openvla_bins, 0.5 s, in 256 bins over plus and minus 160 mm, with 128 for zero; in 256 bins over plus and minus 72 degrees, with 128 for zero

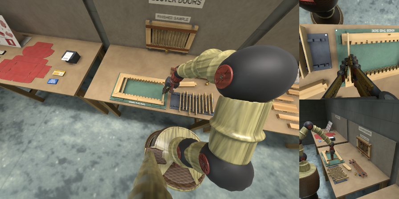R 128 -68 847, -22 35 91, -96 -26 -13, 5. Base. Head 11 66. Camera 846, 0 -40 -91

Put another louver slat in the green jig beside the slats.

35 101 140 135 107 138 0 128 128 128 128 128
